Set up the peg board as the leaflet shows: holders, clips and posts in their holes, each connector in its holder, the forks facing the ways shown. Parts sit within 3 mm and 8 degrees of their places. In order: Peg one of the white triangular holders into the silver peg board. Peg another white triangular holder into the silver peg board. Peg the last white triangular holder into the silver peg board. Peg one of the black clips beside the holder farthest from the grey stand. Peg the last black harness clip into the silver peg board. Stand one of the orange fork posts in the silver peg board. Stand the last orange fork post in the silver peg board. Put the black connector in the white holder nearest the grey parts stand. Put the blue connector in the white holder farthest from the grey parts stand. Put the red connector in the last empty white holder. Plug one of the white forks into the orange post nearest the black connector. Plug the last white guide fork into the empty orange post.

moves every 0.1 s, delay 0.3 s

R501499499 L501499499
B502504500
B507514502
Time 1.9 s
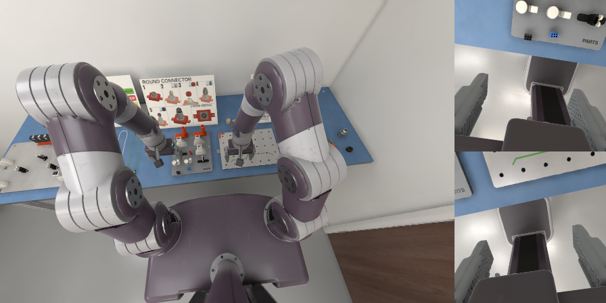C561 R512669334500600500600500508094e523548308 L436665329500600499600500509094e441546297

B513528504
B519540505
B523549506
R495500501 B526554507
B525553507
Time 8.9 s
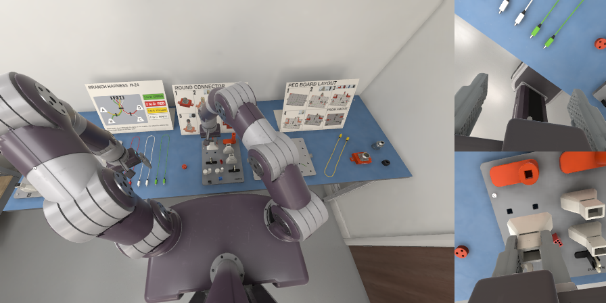C561 R484684367500600502600500508025e509571325 L406665315501600500585500553094e425545289

R560495474
R559499472
R558500471
R556503469
R553507469
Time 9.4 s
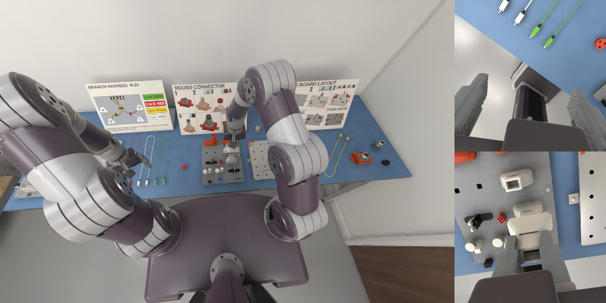C561 R513677355499600502600501508025e526558320 L405664316501600500585500553094e425545289

R548514470
R544520472e528510512 Le500500499
R534528477e524519518
R525534483e520529517 Le501501500
R515534490
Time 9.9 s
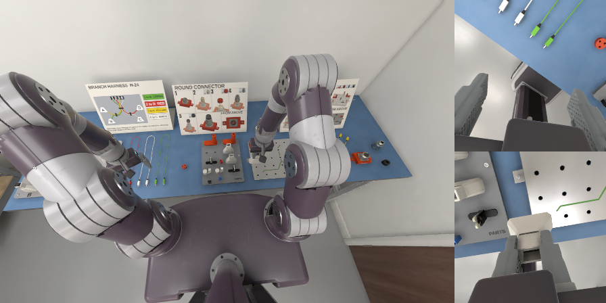C561 R540681339500600501600500508025e542557321 L405664316501600500585500553094e425546289

R506526495
R501514497 L500499499
R500505498
hold
hold
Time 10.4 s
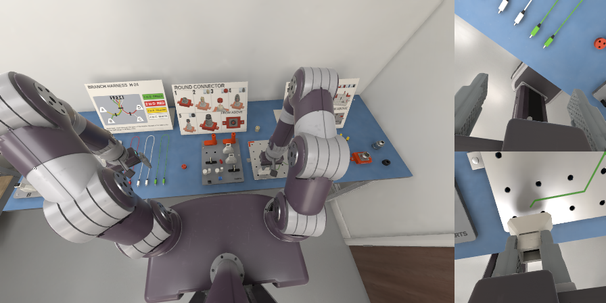C561 R549697333500600501600500508025e548570328 L405664316501600500585500553094e425545288

R500503499
R500507499
R500508499
R500507499
R499508498
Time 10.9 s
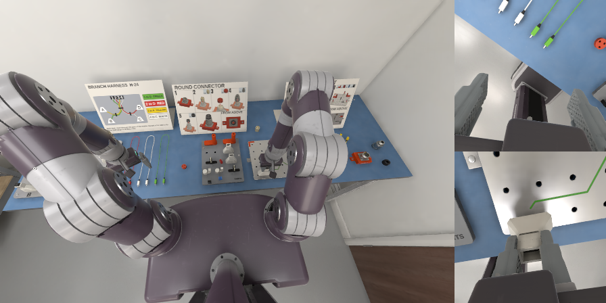C561 R549699333500600501600500507025e548572329 L405664316501600500585500553094e425545289

R500508499
R500508499
R501507499
R501504499
hold
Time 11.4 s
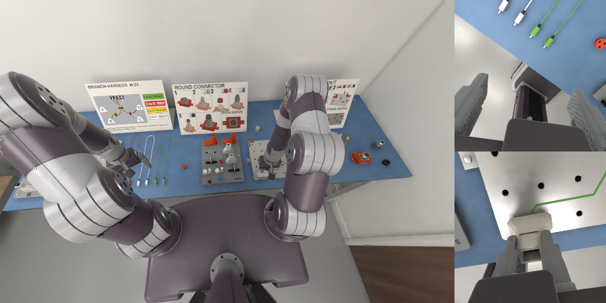C561 R548703333500600501600500507025e548576332 L406664316501600500585500553094e425545289

R501501499
hold
R501501499500499500513
hold
R501501499500500500500
hold
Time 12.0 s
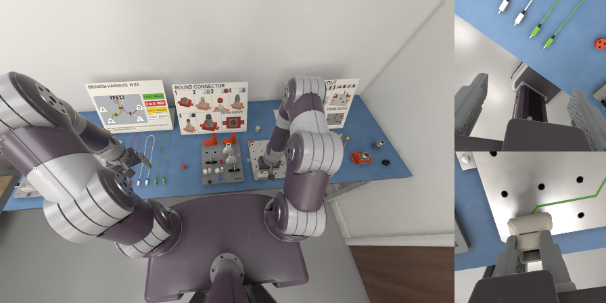C561 R549704333500600501600500508025e548577332 L406664316501600500585500553094e425545289

hold
hold
hold
hold
hold
hold
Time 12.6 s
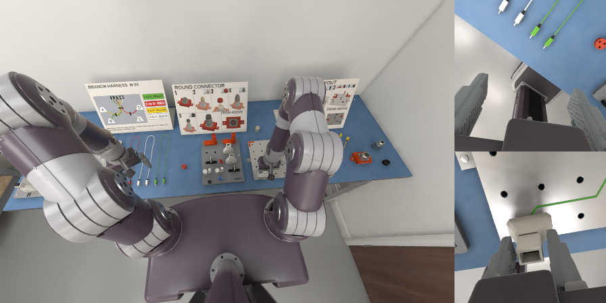C561 R548705333500600501600500508038e548577332 L405664316501600500585500553094e425545289

hold
R500500499
R499500499
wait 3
R501489499
R500478501
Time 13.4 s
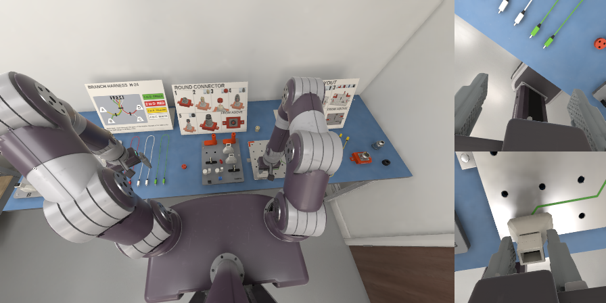C561 R548705333500600501600500508038e547578332 L406664316501600500585500553094e425545289

R493472507
R486473513
R485482515e486484502 Le500500499
R486492514
R487496514
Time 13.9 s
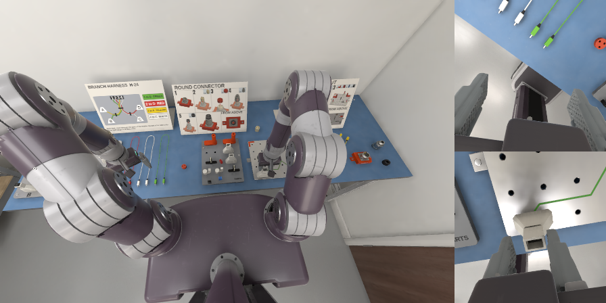C561 R545695336500600501600500508038e544568328 L405664316500600500585500553094e425545289

R487497514
R486496513
R487496512
R480497517
R466498528
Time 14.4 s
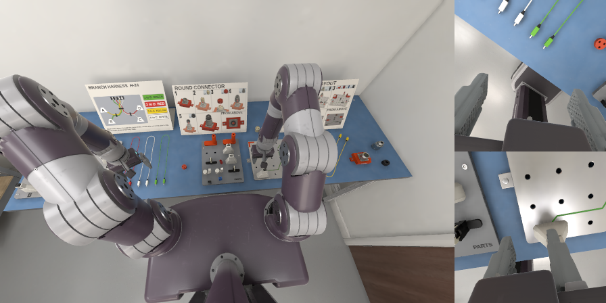C561 R538693343500600501600500508038e538567330 L405665316501600500585500553094e425546288

R455499536500500500503
R451500537
R452501533
R452503530
R459507525
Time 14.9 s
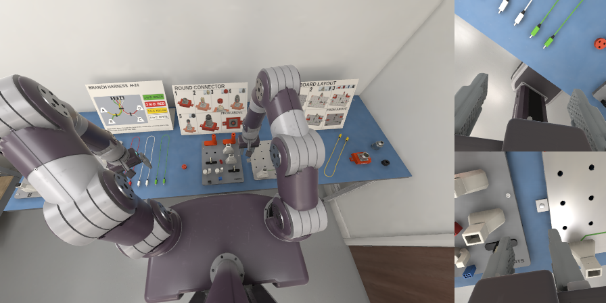C561 R520692359501600500600499508041e526571331 L406665316500600500585500553094e425546288

R471511517
R483511509
R494506503
hold
hold
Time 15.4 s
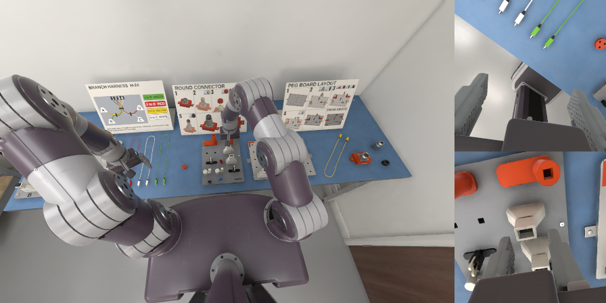C561 R502696371501600500600499508041e515581334 L406665316501600500585500553094e425546288

R501499499
hold
hold
R502500500
hold
hold
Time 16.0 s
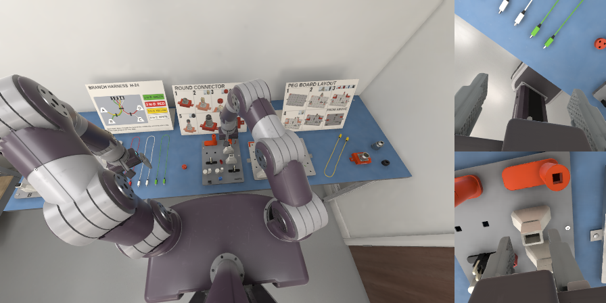C561 R501697371501600501600499508041e515582334 L406665316501600500585500553094e425546288

hold
R502507498500500501500
R502515498
R502518499
R501516500
R501510499
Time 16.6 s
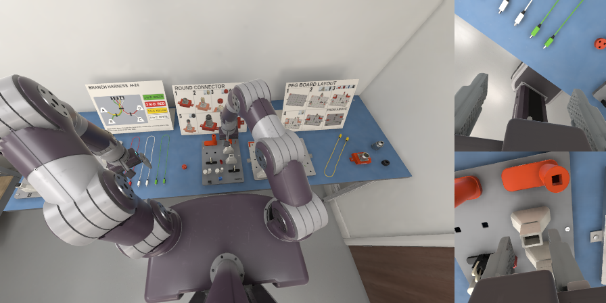C561 R502699371500600500600500508041e515584335 L406665316501600500585500553094e425546289

hold
hold
R501498499500500500460
hold
hold
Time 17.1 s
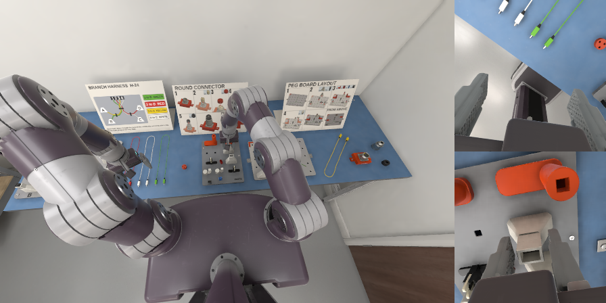C561 R502705371500600501600500508041e515588336 L406665316501600500585500553094e425546288

hold
hold
hold
R501488499
R504477500
R521473503
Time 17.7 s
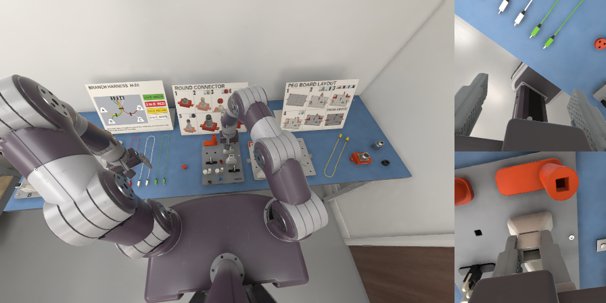C561 R502705371500600500600500508025e515588336 L406665316501600500585500553094e425546288

R541476507
R556483510
R563491511
R566496512
R565498512
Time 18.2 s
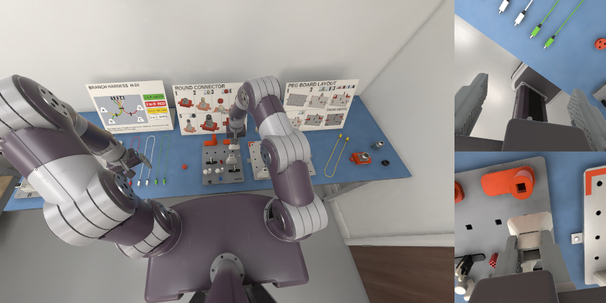C561 R517694374499600501600500508025e525578336 L406665316501600500585500553094e425546289

R564499512
R565500512
R563501511
R562502511
R559504511
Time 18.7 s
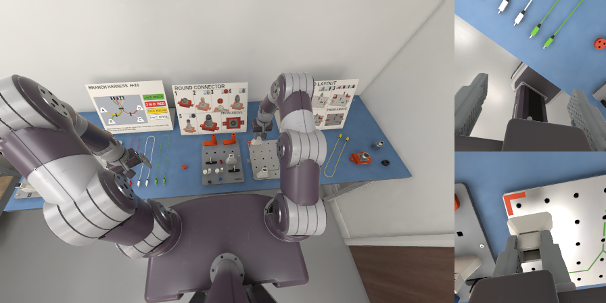C561 R550693380499600500600501508025e547579338 L406665316501600500585500553094e425546288

R554507510
R541511507
R526513504
R513509502
R503503500501500500500
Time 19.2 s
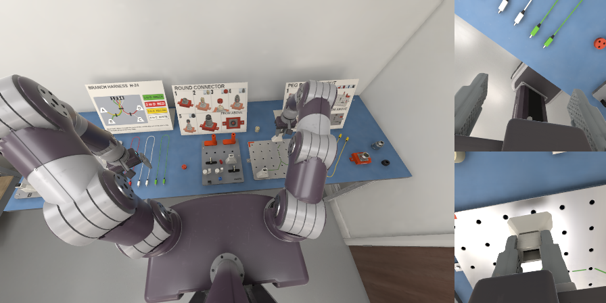C561 R578696385500600500600500508025e564588339 L405665316501600500585500553094e424546288

hold
hold
hold
hold
hold
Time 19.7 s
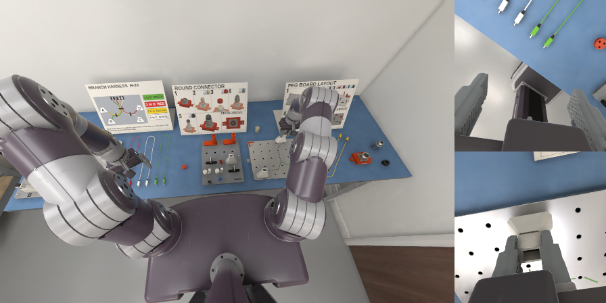C561 R582699385500600501600500508025e566591339 L405665316501600500585500553094e425546288

R499498499
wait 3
R502506498
R503512498500500499500
R503512498
R501509499
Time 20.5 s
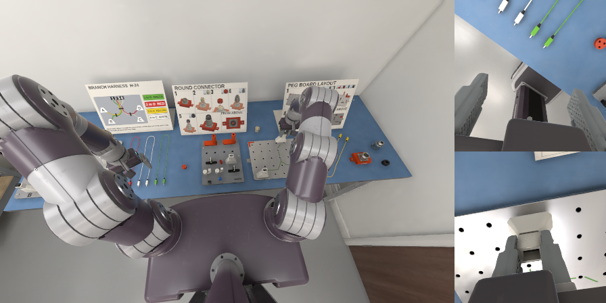C561 R582699385500600501600500508025e566592339 L405665316501600500585500553094e425546288

R500508499500500500500
R500507499
hold
hold
hold
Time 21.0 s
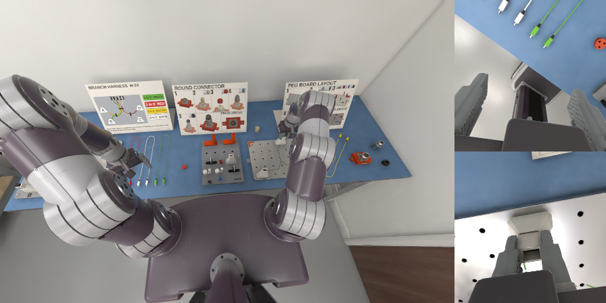C561 R583705385500600500600500508025e567596340 L405665316501600500585500553094e425546288

R500502499500500500513
hold
hold
hold
hold
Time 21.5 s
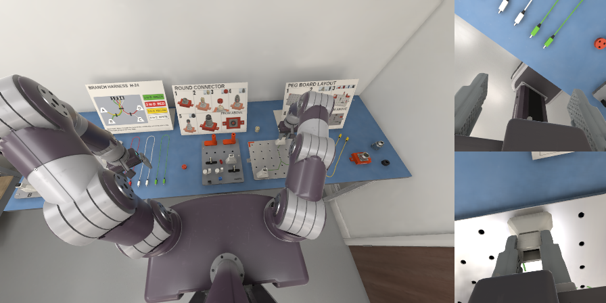C561 R583705385500600500600500508037e567597340 L405665316501600500585500553094e425546289

hold
hold
R500489499
R499478499
R492472496
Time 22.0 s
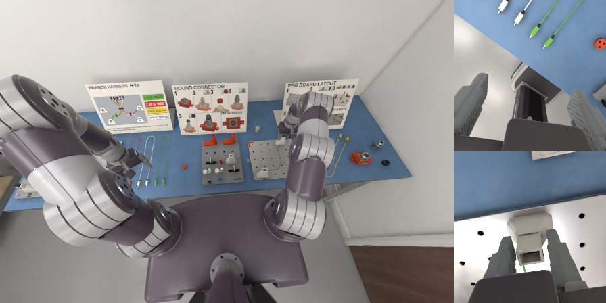C561 R583706385500600500600499508038e567597340 L405665316501600500585500553094e425546288

R481472491
R465478484
R451485479
R444491475
R442495475
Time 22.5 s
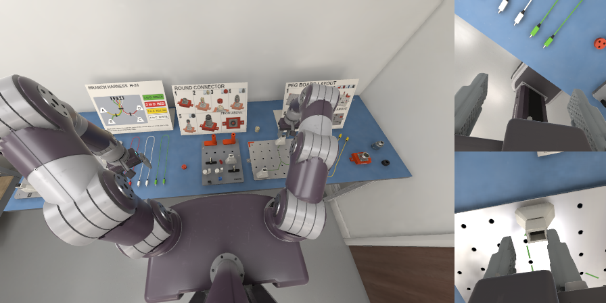C561 R577695383501600501600499508038e561583337 L405665316500600500585500553094e425546288

R442498475
R443499475499500501503
R444500475
R444500475
R445501475
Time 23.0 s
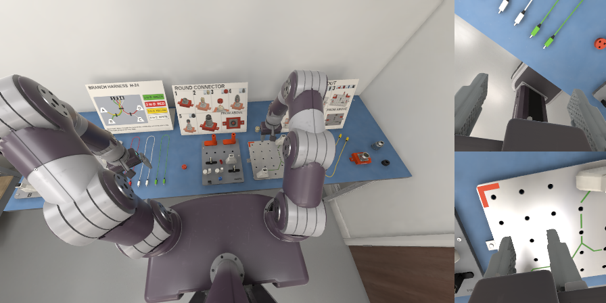C561 R548691371501600501600499508038e543573335 L406665316501600500585500553094e425546288

R447502476
R450504478
R455507480500500501500
R466511484
R478513490
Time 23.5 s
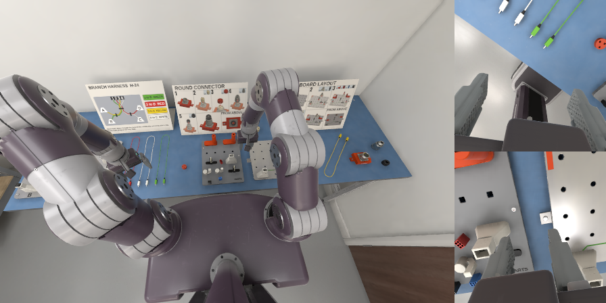C561 R519692360501600501600499508041e523571330 L406665316501600500585500553094e425546289

R490509495
hold
R501500499
hold
hold
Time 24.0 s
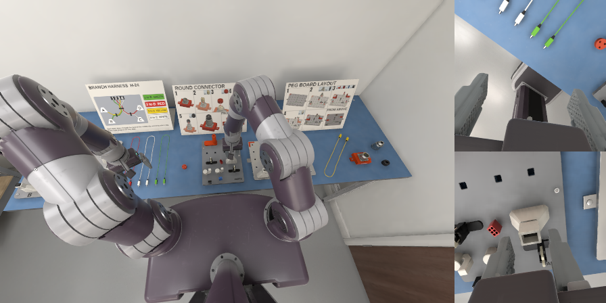C561 R505697354500600501600500508041e515575329 L406665316501600500585500553094e425546288

hold
R500507500
R501515500
R501519499
R501516499501500500500
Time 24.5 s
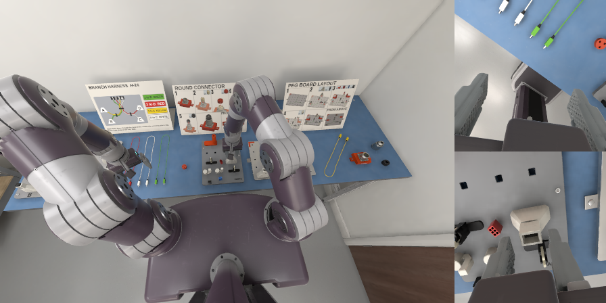C561 R505697354500600501600500508041e515576330 L406665316501600500585500553094e425546289

R501510499
hold
hold
R501499499500500500460
R501499499
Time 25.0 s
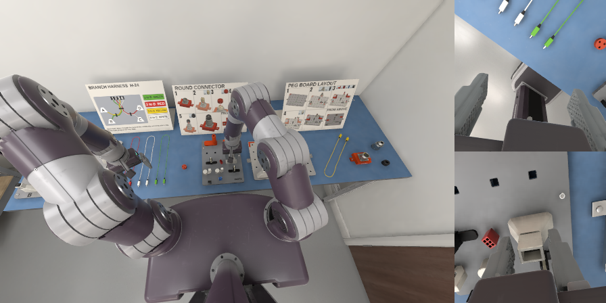C561 R505705354500600501600500508041e514582331 L406665316501600500585500553094e425546288

hold
hold
hold
hold
hold
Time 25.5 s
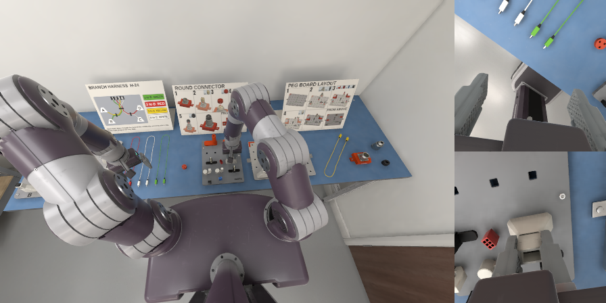C561 R505705354500600501600500508025e514582332 L406665316501600500585500553094e425546288

hold
R502499499
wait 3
R501487499
R505476499500498500500e504478497 Le500500499
R523473497500491500500
R543478495500483500500
R558485494499478499500
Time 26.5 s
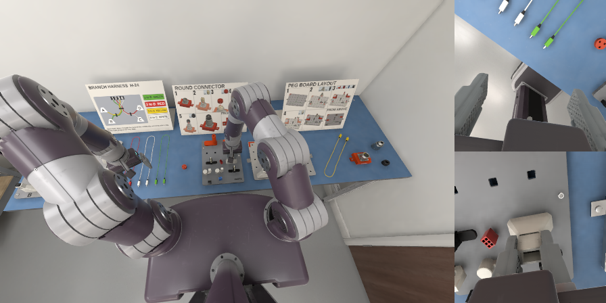C561 R506702354500600501600500508025e515577330 L406665316501600500585500553094e425546288

R566491494499474499500
R569496494500473499500
R568498494500473499500
R567499493500473499500
R568499493500473499500
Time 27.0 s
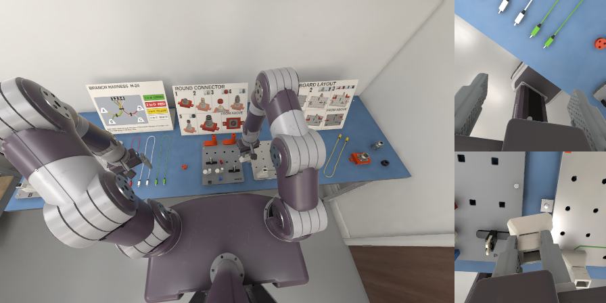C561 R531694352499600501590500543025e536569331 L406666316501600500585500553094e425547288

R568499493500473499500
R568500494500473499500
R568500494500473499500
R568500494500473498500
R566501494500473498500
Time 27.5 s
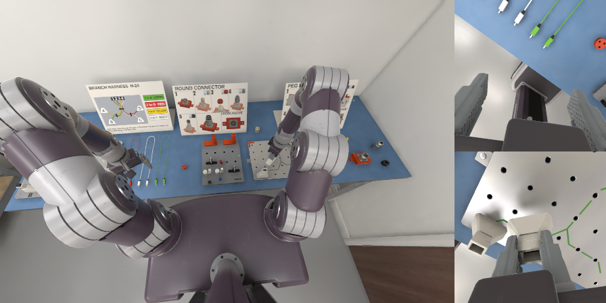C561 R566694349499600501559500581025e563570328 L405666316501600500585500553094e425547288

R563502494500475499500
R561504494500476499500
R556506494500477499500
R542511496501483499500
R528513497501489499500
